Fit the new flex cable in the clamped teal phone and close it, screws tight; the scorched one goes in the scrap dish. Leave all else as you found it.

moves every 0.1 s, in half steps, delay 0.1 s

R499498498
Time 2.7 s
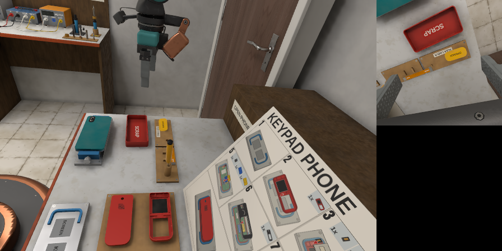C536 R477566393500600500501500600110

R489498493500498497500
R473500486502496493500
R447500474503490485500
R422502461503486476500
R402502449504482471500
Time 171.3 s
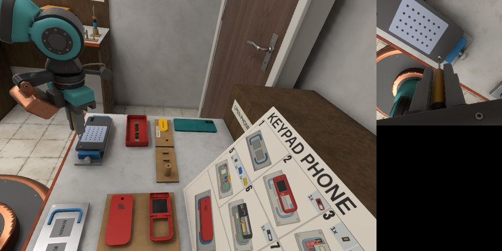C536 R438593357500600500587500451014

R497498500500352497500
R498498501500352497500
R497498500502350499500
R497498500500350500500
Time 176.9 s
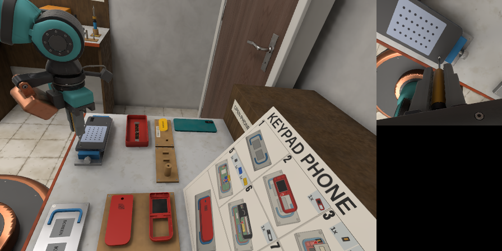C536 R438594357500600499573500431014

R497506500502532499500
hold
hold
hold
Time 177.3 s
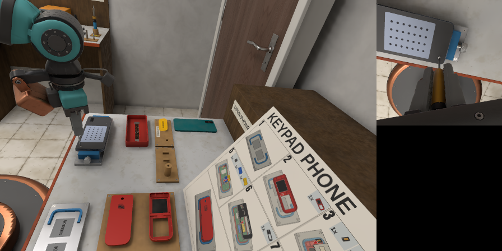C536 R438594357500600500557500418014

hold
R498498501
R498492501500494500500
R498490501500456500500
R498490501500412500500
R497494500500376500500
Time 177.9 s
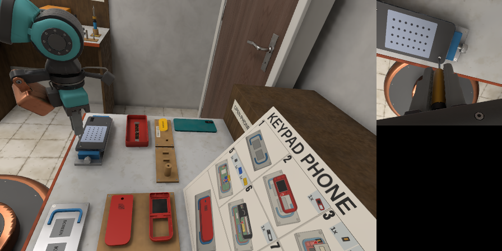C536 R438593357500600500565500424014

R499496498500358500500
R499498498500352500500
R497498500500352500500
R497498500499352498500
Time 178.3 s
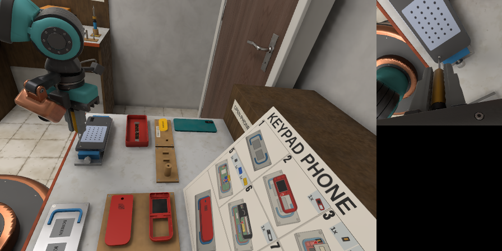C536 R438593357500600500599500489014

R497498500499352498500
R497498500500350497500
R497498500500350500500
R497498500500350500500
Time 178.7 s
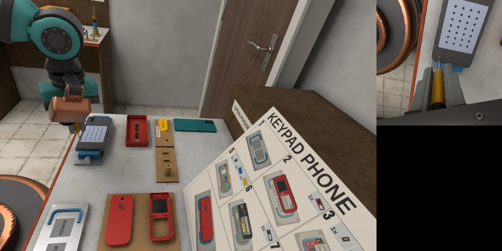C536 R438593357500600500577500564014

R497498500500350500500
R500498500500350500500
R500498500500352500500
R500498500500352500500
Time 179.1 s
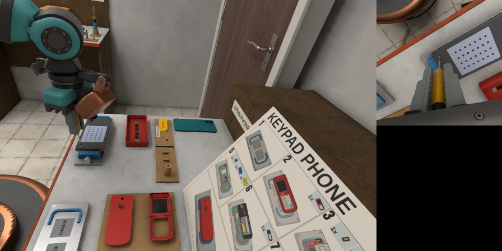C536 R438593357500600500506500600014

R497498500500352500500
R497498500500350500500
R497498500501350502500
R499498498501350502500
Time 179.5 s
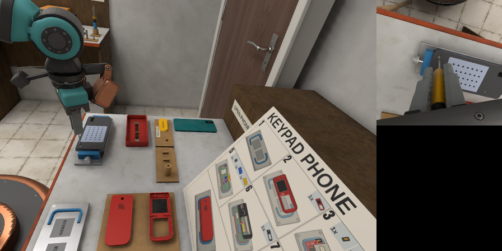C536 R438593357500600500432500573014

R499498498501350502500
R499496498500350500500
R497496500500350500500
R498498501500352500500
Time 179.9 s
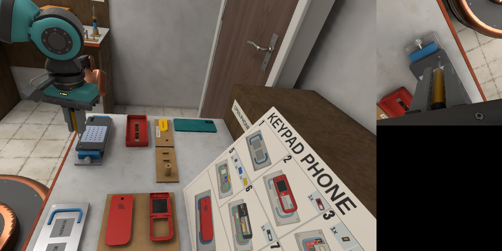C536 R438593357500600500400500500014

R498498501500352500500
R500498500500352500500
R499498498500350500500
R499498498500350500500
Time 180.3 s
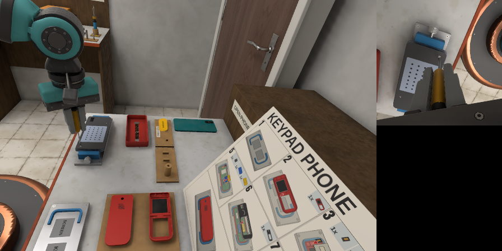C536 R438593357500600500431500428014

R497498500500350500500
R498502501500372500500
R498508501500414500500
R498512501
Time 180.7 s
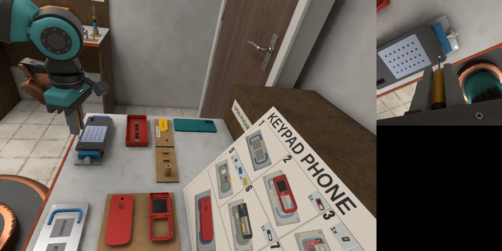C536 R438593357500600500500500400014

R497510500
hold
R497506500500498500500
hold
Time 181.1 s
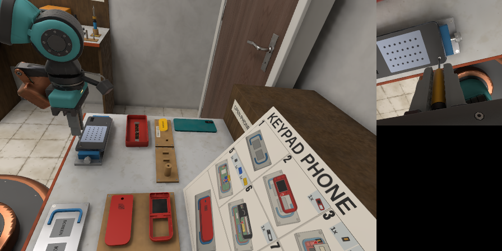C536 R438594357500600500512500401014

hold
R497506500498546501500
R497506500498592501500
R497506500500630500500
R497506500500644500500
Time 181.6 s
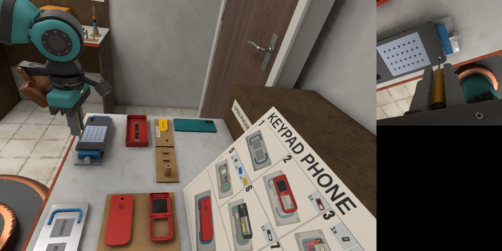C536 R438594357500600500496500400014

R497506500500650500500
R497506500501652502500
R497506500501652502500
R497506500500652500500
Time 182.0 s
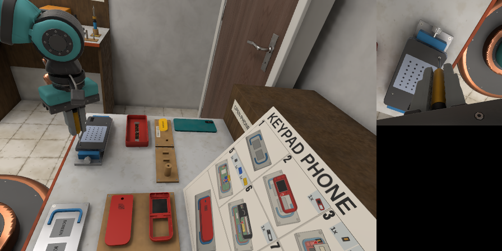C536 R438594357500600499427499432014

R497506500500652500500
R497506500500652500500
R497506500500652500500
R497506500500652500500
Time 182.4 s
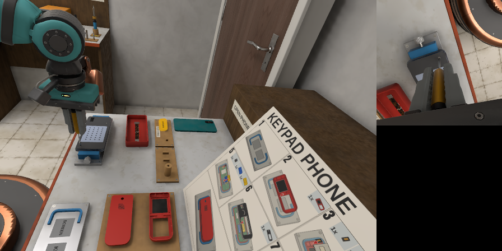C536 R438594357499600500400499507014

R497506500499652498500
R497506500499652498500
R498506501499652498500
R498506501500652500500
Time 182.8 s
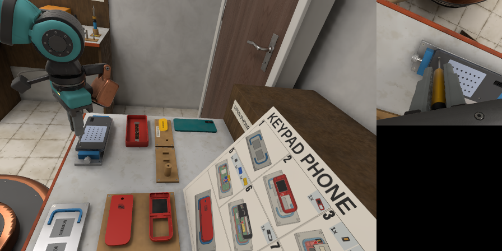C536 R438594357500600500436500577014

R498506501500652500500
R498506501500638500500
R498506501500610500500
R498506501500582500500
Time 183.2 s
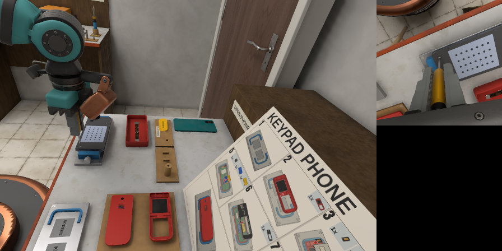C536 R438594357500600500511500599014

R498506501500564500500
R498506501500556500500
R498506501500552500500
R498506501500554500500
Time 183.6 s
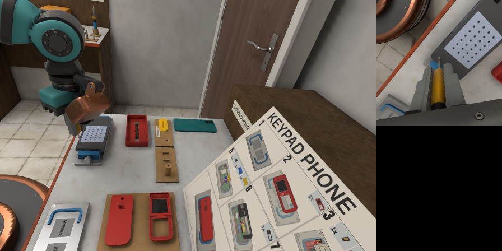C536 R438594357500600500549500587014

R498506501500576500500
R498506501500606500500
R498504501500630500500
R497504500500644500500
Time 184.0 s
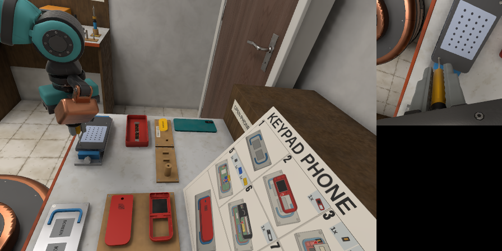C536 R438594357500600500578500563014

R498504501500650500500
R498504501500652500500
R498498501500488500500
hold
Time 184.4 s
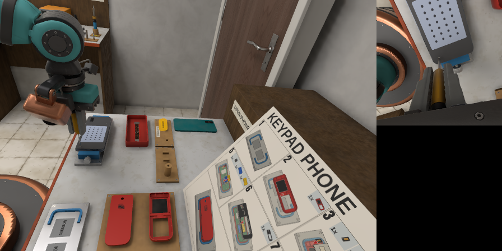C536 R438594357500600500600500491014

hold
hold
hold
hold
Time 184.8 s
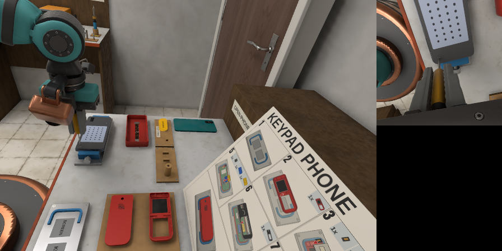C536 R438594357500600499599500514014

hold
R499500498502516499500
R499502498502536499500
R499502498502552499500
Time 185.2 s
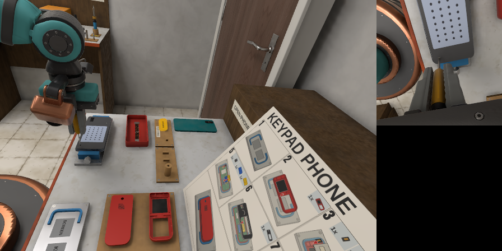C536 R438594357500600500599500515014

R499502498500558500500
R499502498500560500500
R499502498500560500500
R499502498500562500500
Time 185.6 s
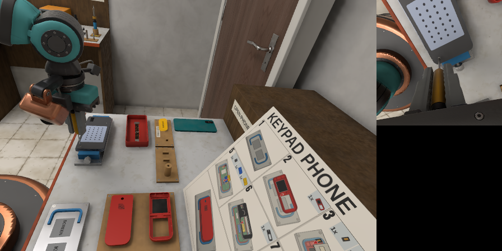C536 R438594357500600500599500487014

R499502498499560498500
R499502498499550498500
R499502498499538498500
R499502498500528500500
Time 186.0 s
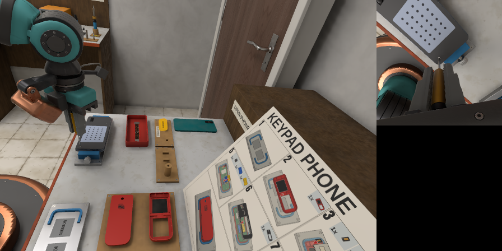C536 R438594357501600500590500457014

R499502498498524501500
R499502498498522501500
R499502498498522501500
R499502498500522500500
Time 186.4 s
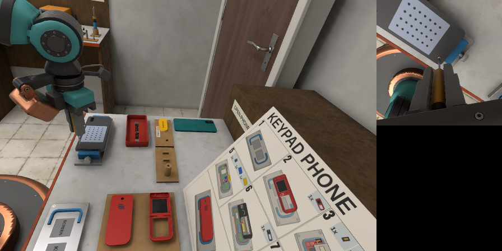C536 R438594357500600500584500445014

R499502498500522500500
R499502498499522498500
R499502498497522500500
R499502498497522500500
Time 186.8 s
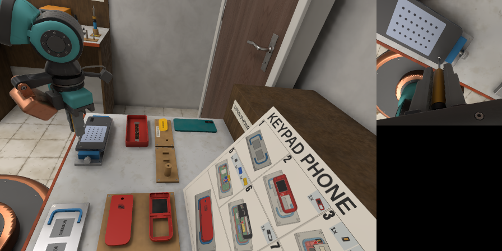C536 R438594357500600500577500437014

R499502498500522500500
R499502498500522500500
R499502498500522500500
R499502498498522501500
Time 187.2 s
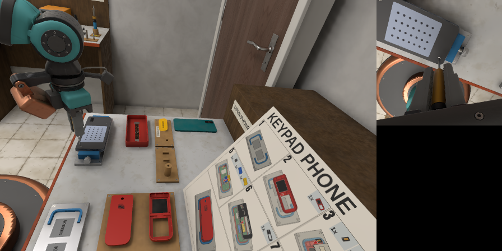C536 R438594357500600500570500428014

R499502498498520501500
R499502498499520498500
R499502498499520498500
R499502498499516498500
